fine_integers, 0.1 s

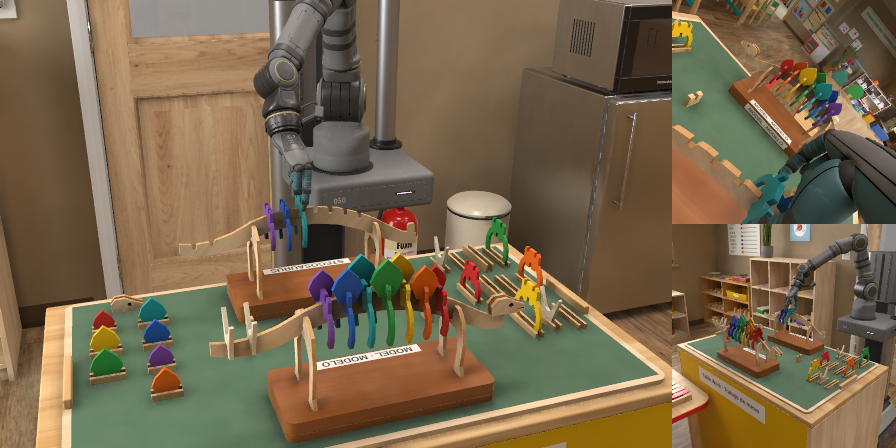R 447 -211 203, 0 -1 -100, 100 -2 0, 28, tips 13 10 105, 13 65 105, 5 37 56. Base. Camera 1583 -530 653, -87 30 -39, 32 95 0
44685,-21108,20280,22354,21995,-90,2809,1312,995,10460,1279,6458,10512,541,3669,5590,0,0,0

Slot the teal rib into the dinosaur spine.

44650,-21091,19565,22356,21989,-94,1305,1347,1578,10369,1329,5920,10447,540,3666,5558,1,11,-2
